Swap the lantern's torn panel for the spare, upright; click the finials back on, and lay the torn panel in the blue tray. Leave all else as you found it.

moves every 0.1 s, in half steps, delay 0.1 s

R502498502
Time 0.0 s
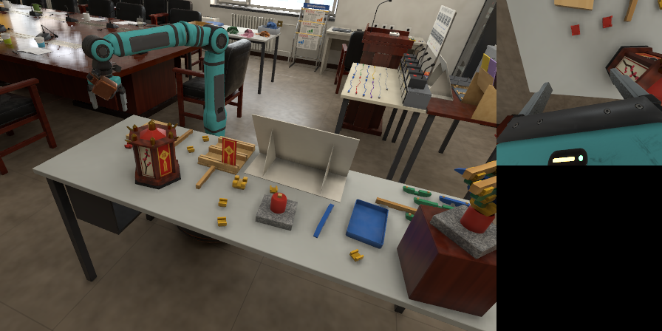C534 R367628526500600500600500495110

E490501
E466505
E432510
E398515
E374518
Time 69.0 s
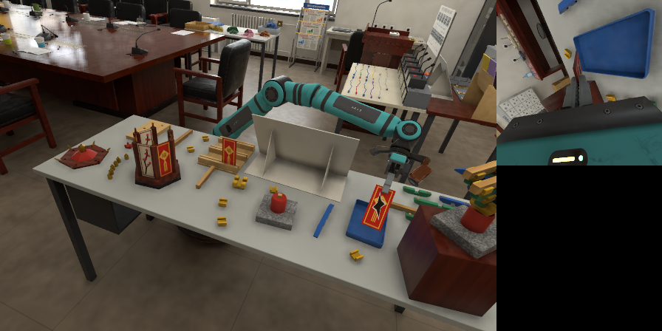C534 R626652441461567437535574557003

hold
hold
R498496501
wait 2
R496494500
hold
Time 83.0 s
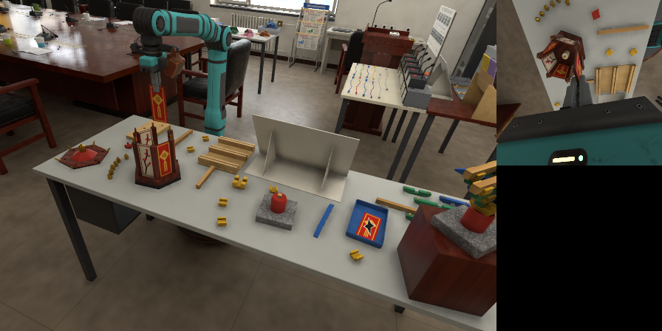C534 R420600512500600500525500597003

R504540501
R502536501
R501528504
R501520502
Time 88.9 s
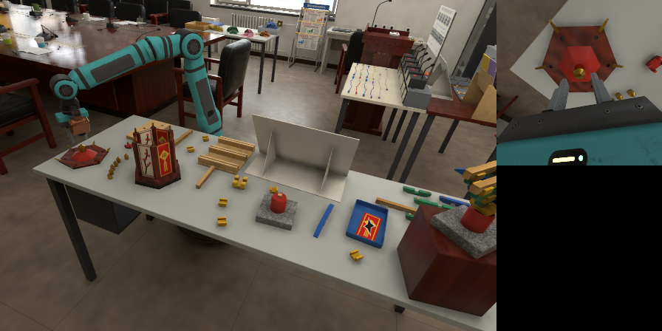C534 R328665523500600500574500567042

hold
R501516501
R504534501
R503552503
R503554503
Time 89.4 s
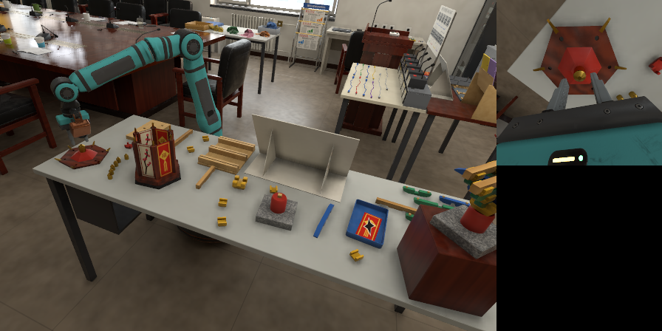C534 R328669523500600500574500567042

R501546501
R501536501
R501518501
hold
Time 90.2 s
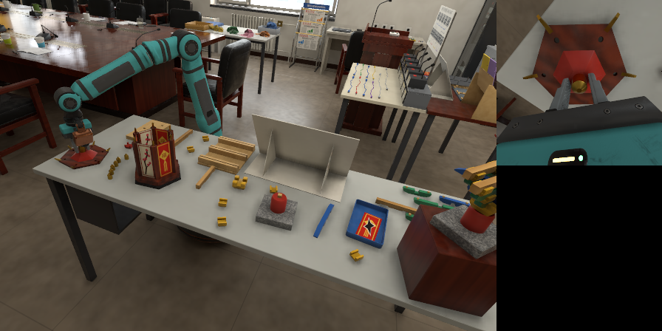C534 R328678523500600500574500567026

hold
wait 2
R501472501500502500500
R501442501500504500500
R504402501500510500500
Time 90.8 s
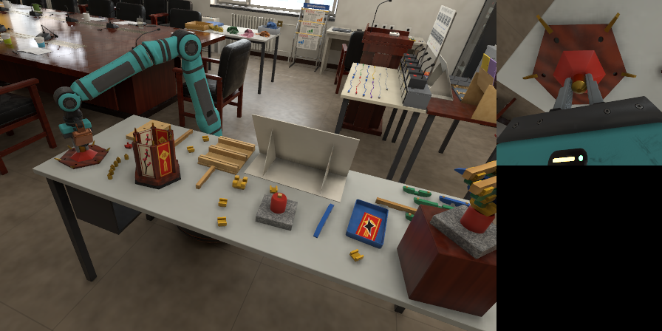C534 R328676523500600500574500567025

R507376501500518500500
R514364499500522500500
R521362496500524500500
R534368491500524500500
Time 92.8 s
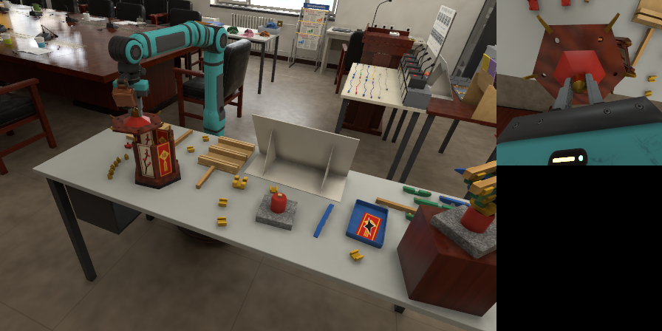C534 R404621501499600500600501504025

R576510479500514498500
R542508490
hold
R504498500
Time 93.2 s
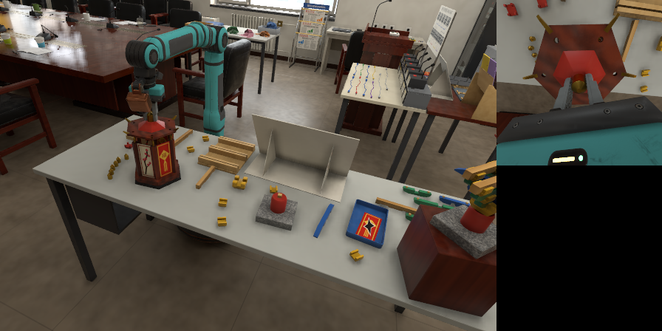C534 R416623497500600500600500496025

hold
hold
R502510502
R502522502
R502530502
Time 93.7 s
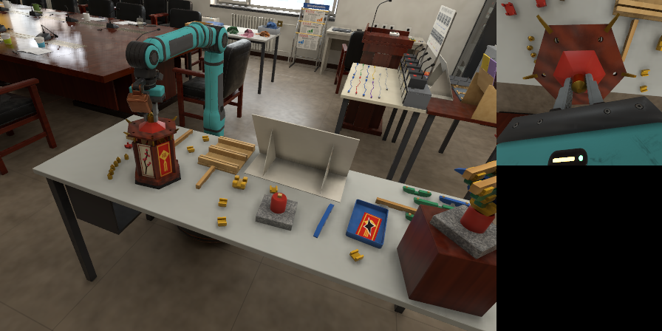C534 R417624497500600500600500496025

R500530502
R500526502
R500524502
R502516502
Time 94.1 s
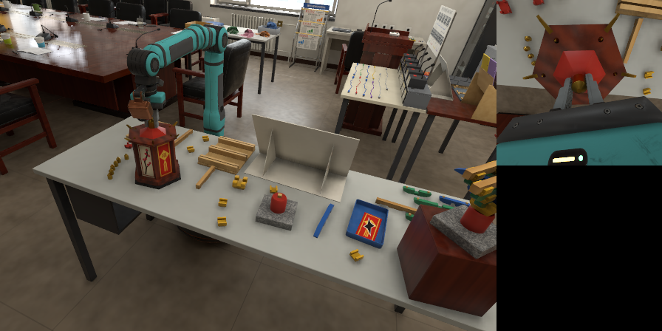C534 R416630497500600500600500496025

hold
R502498502
hold
hold
R500500502500500500517
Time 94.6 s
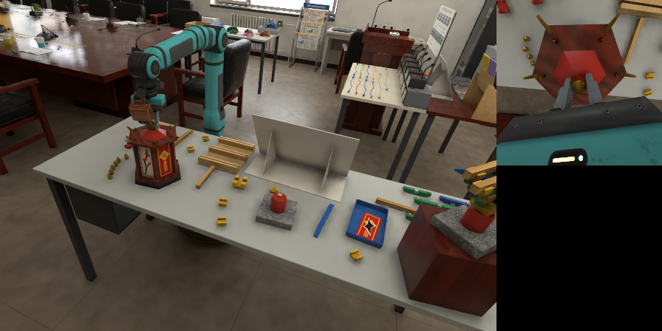C534 R417632497500600500600500496025

hold
hold
hold
R502482502
R502456502
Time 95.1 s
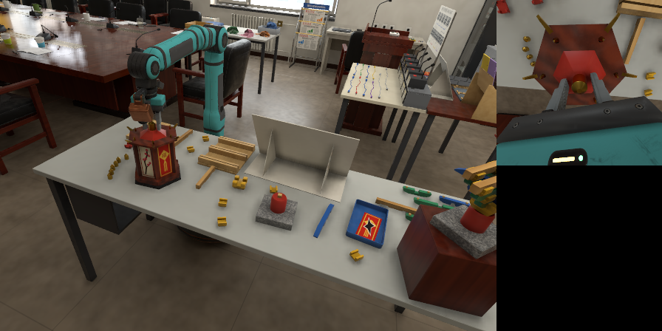C534 R416632497500600500600500496042

R494432500
R478420497
R450438490498500500490
R417472481
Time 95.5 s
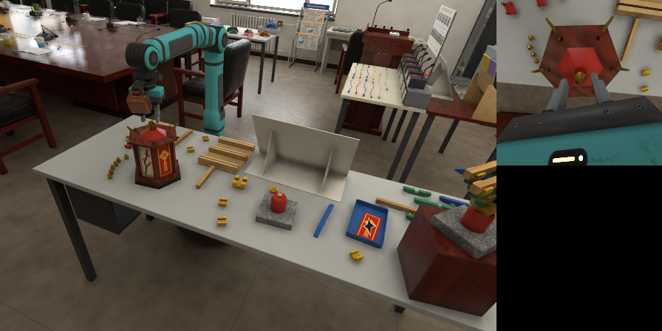C534 R415623497500600500600500496042

R393514476500502500500
R381544473
R383564473
R389578475
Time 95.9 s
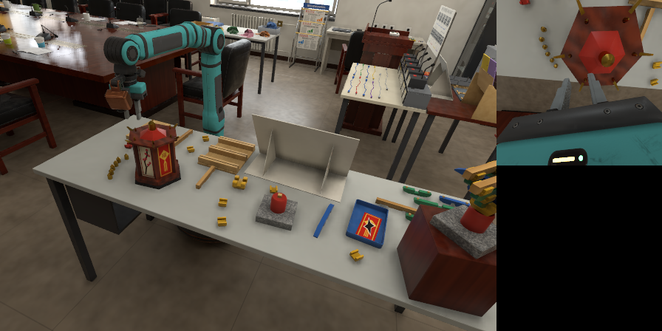C534 R399622492501600500600499495032

R401590479
R413604482
R429616486
R443624489
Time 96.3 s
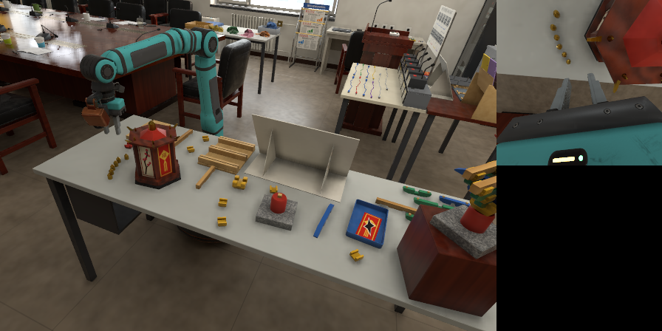C534 R380637488501600500600499495032

R460630492
R474630495
R486618499
R494594500
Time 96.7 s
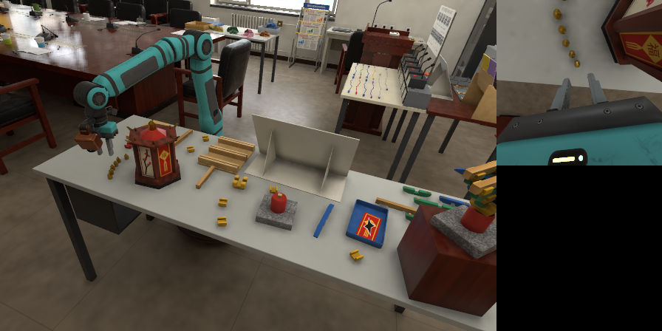C534 R372660486501600500600499495032

R500560500
R502530500
R502510500
hold
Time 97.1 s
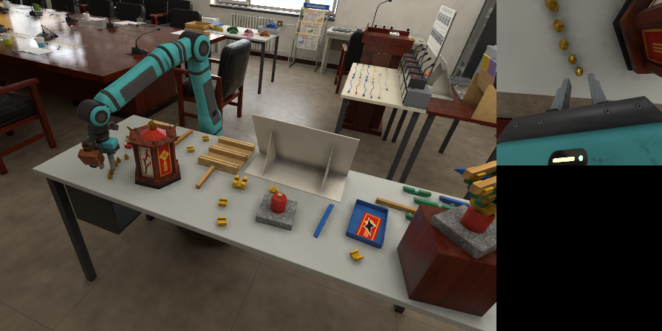C534 R371674486500600500600500495032

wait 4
R502496502
hold
hold
R502520502
R502544502
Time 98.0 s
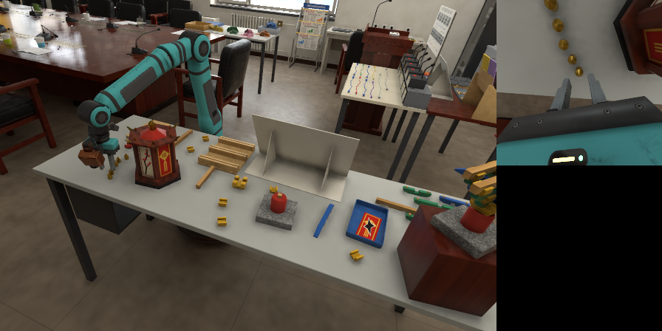C534 R371674486500600500600500495032

R502558504
R502548502
R502528504
R502512502
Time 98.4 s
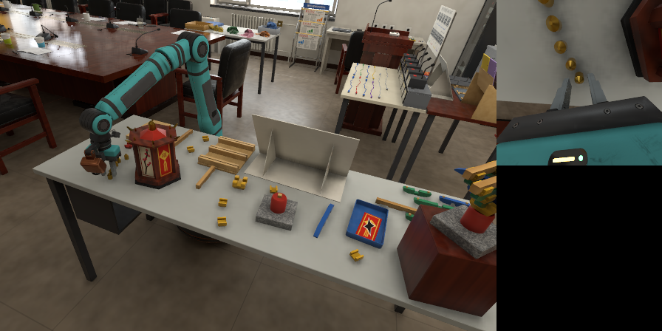C534 R371682486500600500600500495032

hold
hold
R502498500500500500468
hold
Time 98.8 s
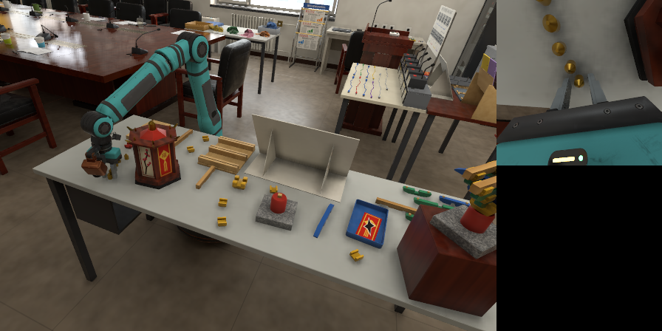C534 R371684486500600500600500495032

hold
R502496502
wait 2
R502472502
R502442502
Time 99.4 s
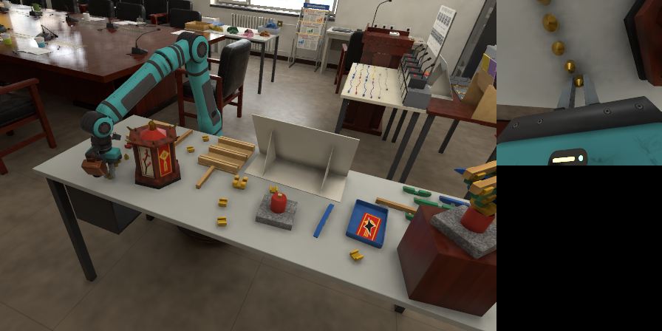C534 R371684486500600500600500495017

R502404502
R502380502
R506366500
R512364499
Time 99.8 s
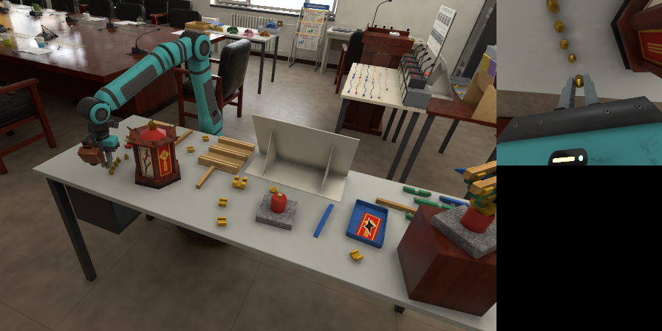C534 R371668486500600500600500495017

R524366499
R536368496
R556376495
R574388490
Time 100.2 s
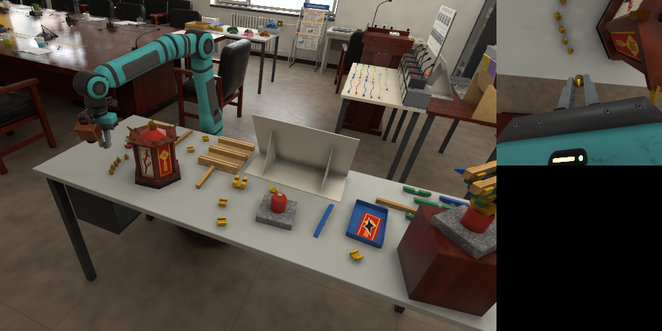C534 R375645485500600500600500495017

R596410489
R611432487
R625458484
R631474483
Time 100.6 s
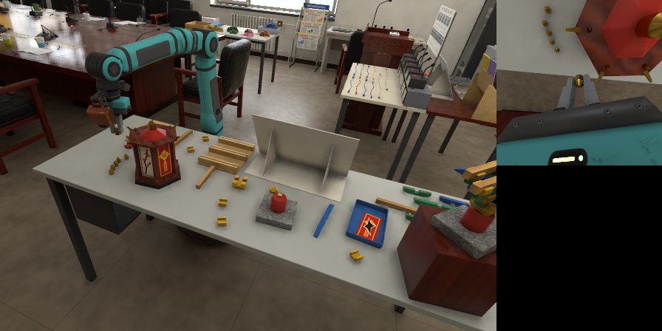C534 R392630483500600500600500495017

R633488483
R627496484
R605504487
R576510492
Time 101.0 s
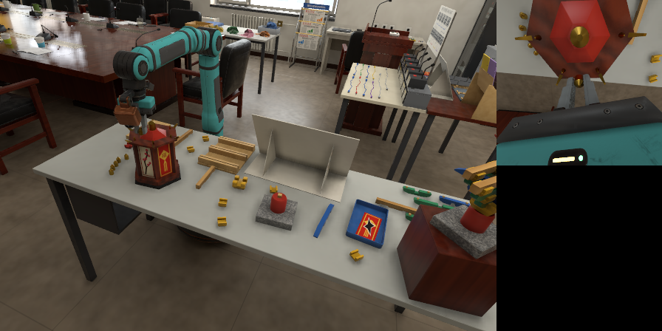C534 R414628480499600500600501495017

R542510496
R518506499
hold
hold
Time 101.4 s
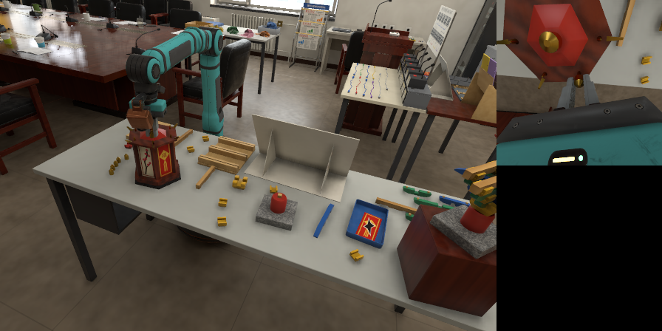C534 R422629479500600500600500495017

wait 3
R502508502
R502516500
R502524500
R500524502
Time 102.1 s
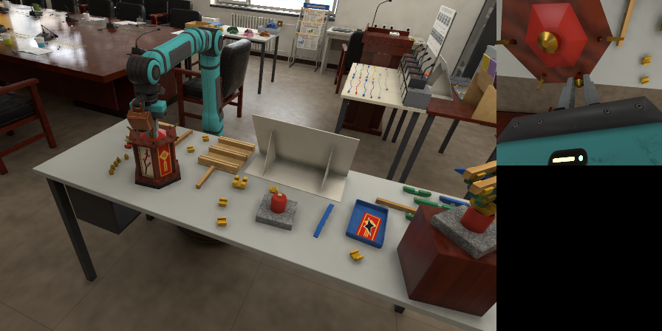C534 R422631479500600500600500495017

R500524502
R500520502
R502518502
R502516502
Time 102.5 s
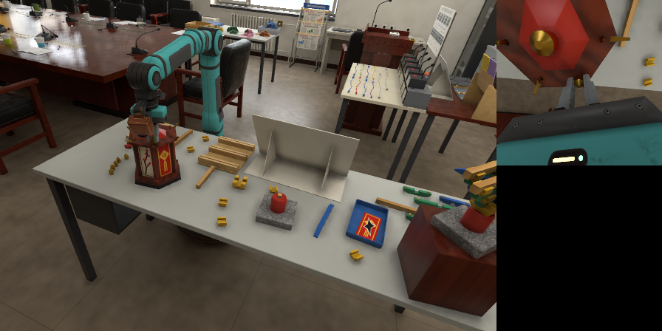C534 R422635479500600500600500495017

R502516502
R500518500
hold
hold
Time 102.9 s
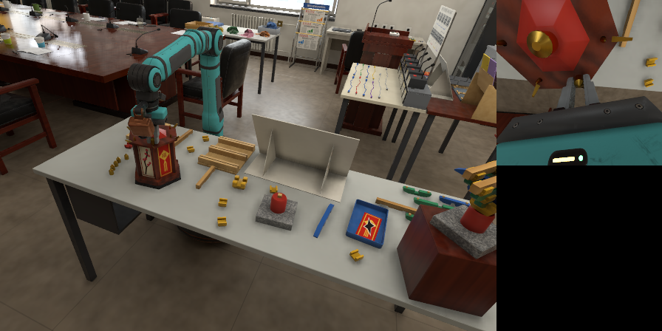C534 R422636479500600500600500495017

R502516502
R502514502
hold
hold
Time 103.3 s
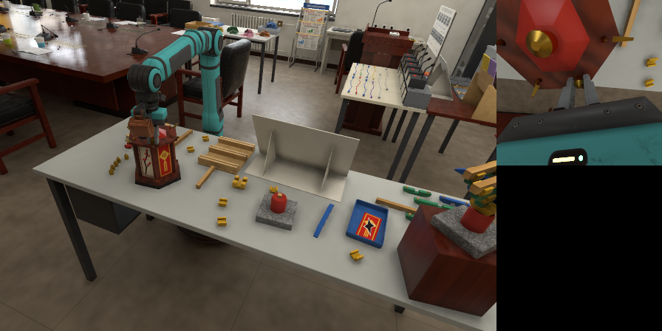C534 R422637479500600500600500495017

R502506502
R502500502500500500515
hold
hold
R500494504
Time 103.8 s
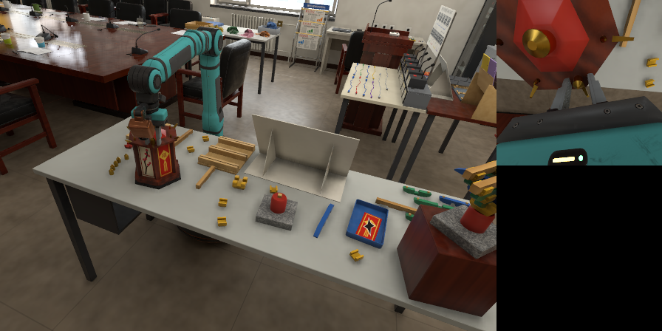C534 R422637478500600500600500495032

R500490502
R500470502
R498446502
R480432501
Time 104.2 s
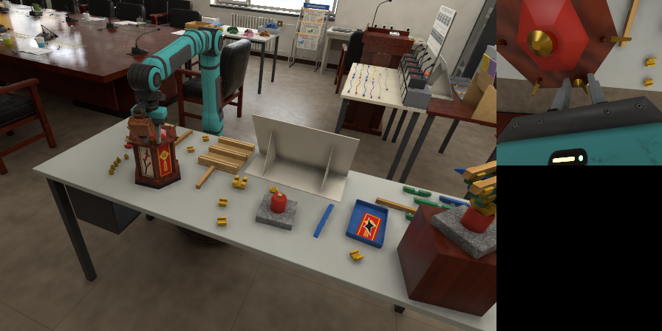C534 R422635478500600500600500495032

R454434502
R418460500
R392488501
R376514508
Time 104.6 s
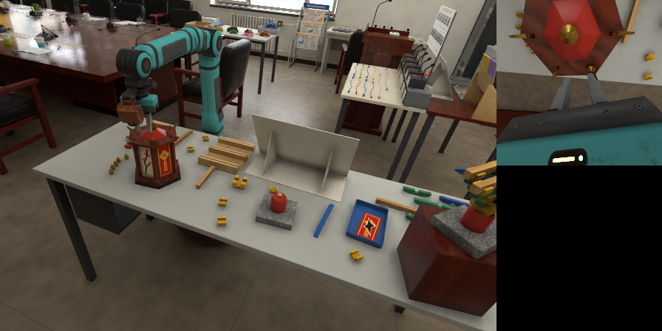C534 R412625478500600500600500495032

R373526518
R378532536
R384534552
R395536571
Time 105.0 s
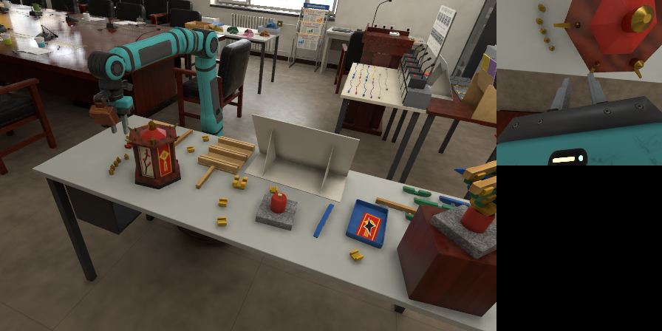C534 R390630482501600500600499495032

R406542581
R422562578
R437586567
R454610550
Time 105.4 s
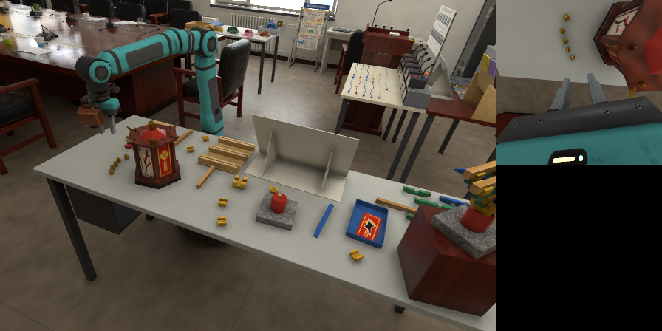C534 R374639495501600499600499495032

R470622536
R483626523
R491620514
R496600508
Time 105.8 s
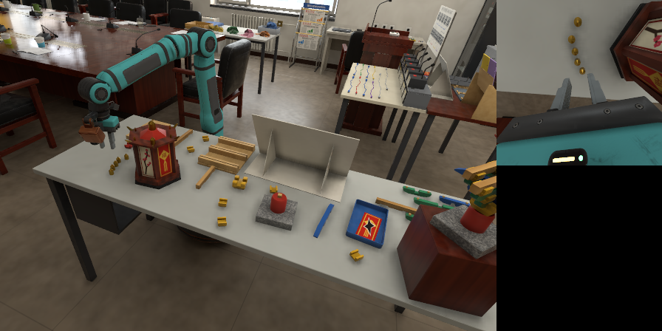C534 R368661500500600500600500495032

R500572504
R502540502
R502516502
R502502502
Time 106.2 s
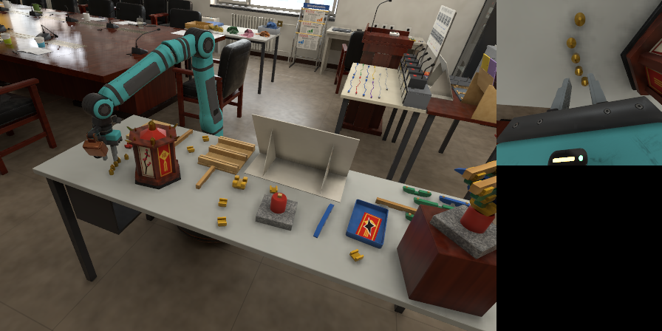C534 R368673501500600500600500495032

hold
hold
R502522502
R500546504
R500558504
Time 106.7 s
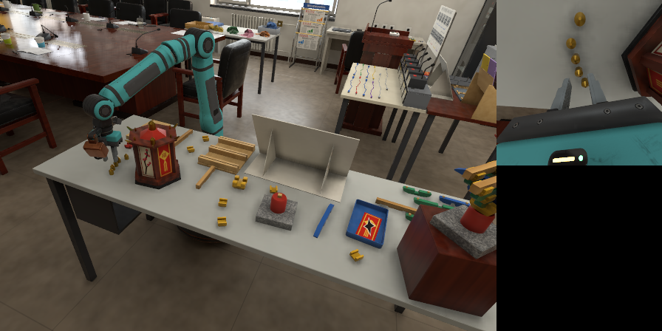C534 R368675501500600500600500495032

R500550504
R502528502
hold
hold
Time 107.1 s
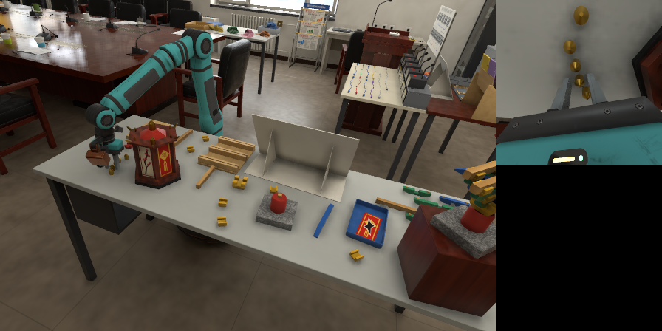C534 R368684501500600500600500495032

hold
R502498500500500500468
hold
hold
hold
